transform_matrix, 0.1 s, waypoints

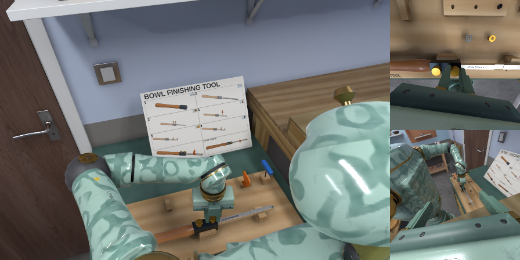R 310 -270 1269, 1 91 -40, 100 1 4, 110. L 370 131 946, 0 0 -100, 0 -100 0, 20. Base. Camera -77 180 1664, 77 -2 -64, -5 -100 -3
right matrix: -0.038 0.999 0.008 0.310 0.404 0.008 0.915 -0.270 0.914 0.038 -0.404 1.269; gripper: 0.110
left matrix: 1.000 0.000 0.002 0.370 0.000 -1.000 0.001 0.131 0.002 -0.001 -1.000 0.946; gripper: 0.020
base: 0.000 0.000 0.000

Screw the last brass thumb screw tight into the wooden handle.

right matrix: -0.039 0.999 0.010 0.309 0.403 0.007 0.915 -0.269 0.914 0.040 -0.403 1.269
left matrix: 0.875 -0.484 0.002 0.370 -0.484 -0.875 0.000 0.131 0.001 -0.001 -1.000 0.946; gripper: 0.000
